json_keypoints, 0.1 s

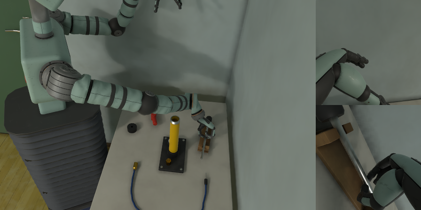R 614 -319 764, -24 -33 -91, 81 -59 0, 2, tips 15 27 91, 15 46 93, 5 37 62. L 522 -22 1300, -13 -80 -59, -94 28 -18, 81, tips 13 10 103, 18 -89 104, 3 -90 105. Base. Camera 96 -1040 1799, 26 68 -69, 94 -35 0
{"right": {"points": [642.4, -279.6, 873.8, 605.1, -312.7, 764.1, 622.6, -325.6, 764.2], "thumb": [14.6, 27.2, 90.8], "index": [15.5, 46.5, 92.6], "middle": [5.5, 36.5, 62.5]}, "left": {"points": [538.0, 73.6, 1370.0, 475.0, -8.1, 1290.9, 569.8, -36.5, 1308.5], "thumb": [12.8, 10.3, 103.3], "index": [17.8, -89.0, 104.3], "middle": [3.4, -89.5, 105.2]}, "base": [0.0, 0.0, 0.000]}

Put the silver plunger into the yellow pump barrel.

{"right": {"points": [642.1, -279.3, 873.5, 605.6, -313.3, 763.9, 621.9, -324.9, 763.9], "thumb": [15.6, 32.2, 87.8], "index": [16.5, 41.5, 88.7], "middle": [5.5, 36.5, 59.5]}, "left": {"points": [538.1, 73.4, 1370.0, 475.0, -8.3, 1290.9, 569.9, -36.7, 1308.5], "thumb": [12.7, 10.3, 103.3]}, "base": [0.1, 0.1, 0.000]}
